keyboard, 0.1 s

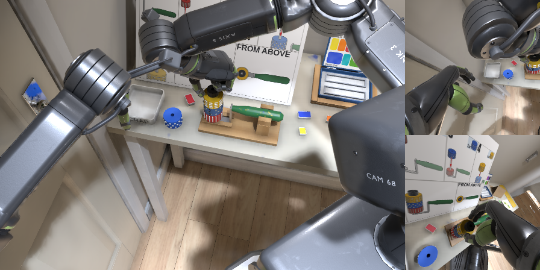R 2 635 518, 0 100 1, 90 -1 44, 37, tips 15 21 124, 24 73 125, 6 73 126, -10 41 66, -22 39 59. L -170 539 397, 0 100 1, 41 1 -91, 62, tips 15 -8 125, 24 -85 125, 6 -85 125, -10 -40 66, -21 -39 60. Base. Camera 1567, -3 85 53, 100 3 0

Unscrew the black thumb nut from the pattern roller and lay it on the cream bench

R> d1 e11
